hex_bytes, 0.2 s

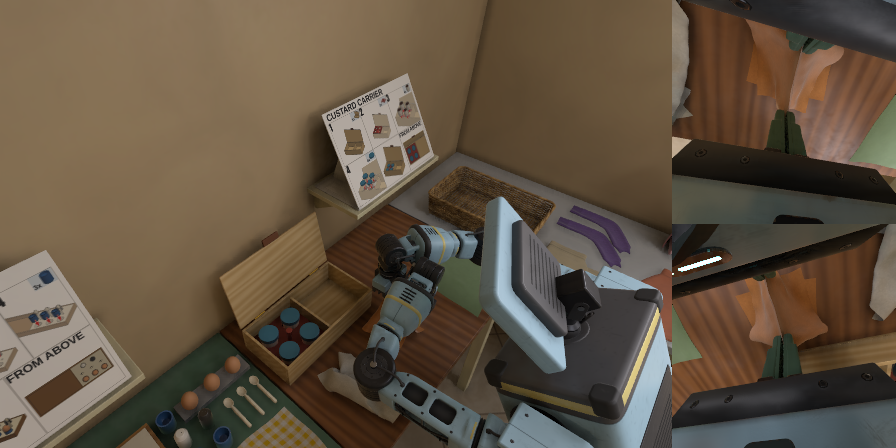R 166 1029 845, 5 100 -4, -66 1 -75, 2. L 236 1041 787, -6 100 5, 65 0 76, 2. Base. Camera 1141, 0 65 76, 100 0 0

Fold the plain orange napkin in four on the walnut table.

80B7FC766800800800F318178047407FC82A7FEFFF800800800
